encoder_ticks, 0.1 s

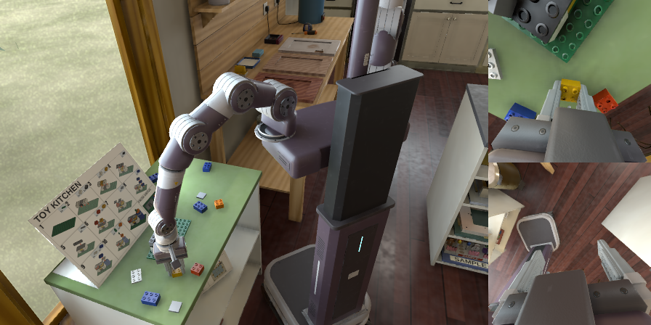R joints 46 12 17 125 0 26 -46, 261 -397 306, 0 0 -100, 0 -100 0, 94. L joints 102 64 39 55 -1 22 -112, -31 601 19, -1 -1 -100, -19 -98 1, 30. Torso joints 818. Base. Camera -754 634 945, 74 -30 -60, -41 -91 -5
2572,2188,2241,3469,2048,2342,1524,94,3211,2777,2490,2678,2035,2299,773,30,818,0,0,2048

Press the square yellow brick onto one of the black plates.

2572,2189,2242,3469,2048,2342,1524,94,3205,2742,2502,2704,2036,2296,807,0,818,0,0,2048
